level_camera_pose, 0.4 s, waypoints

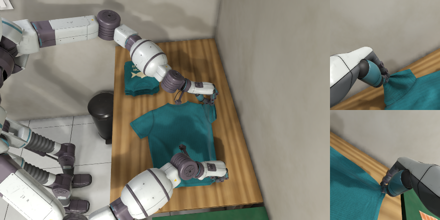R 194 1128 434, 18 98 1, 98 -18 7, 0, tips 22 49 154, 31 66 155, 6 62 153. L 201 1053 797, 40 92 3, -91 40 -9, 0, tips 20 -50 153, 30 -59 154, 4 -61 153. Base. Camera 1181, -2 81 58, 100 3 0
R548782358518598501598482507000t500500500i500500500m500500500 L550763449540592503409540491000t500500500i500500500m500500500 B500500500

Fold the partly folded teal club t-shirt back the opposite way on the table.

R544781358533594502594467507000t505540480i498473487m501490495 L534761448548587507414549484000t506462482i497523488m502511494
